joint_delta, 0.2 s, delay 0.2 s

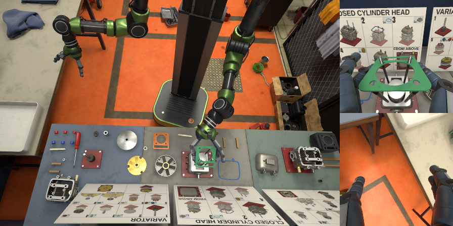R joints 62 6 97 28 -107 32, 363 -613 187, 34 -38 -86, -14 -92 36, 126, tips 0 -75 146, 12 74 147, -12 74 147. L joints 0 -6 97 46 -37 51, 632 210 221, 86 25 -44, 23 -97 -10, 91, tips 0 47 145, 12 -77 144, -12 -46 146. Torso joints 792. Base. Camera 847 74 1080, -40 -8 -91, -29 95 4

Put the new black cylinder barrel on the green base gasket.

L498499517473489523501t500500500i500497499m500500500
